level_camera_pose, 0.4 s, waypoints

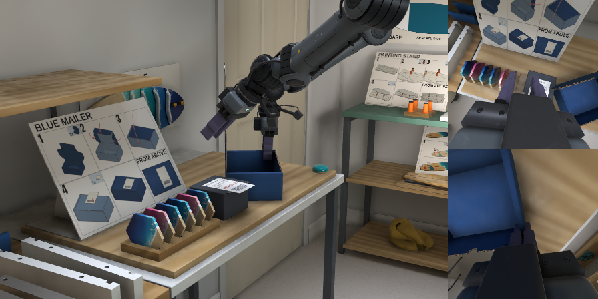R 129 501 1843, -4 100 0, 0 0 100, 9. L -33 343 1475, -65 73 22, 42 11 90, 35. Base. Camera 589, 0 25 97, 100 1 0
R532625711496600500500500600009 L492586619435573522542511590035 B500500500

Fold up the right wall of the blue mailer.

R547626702496600502541500591000
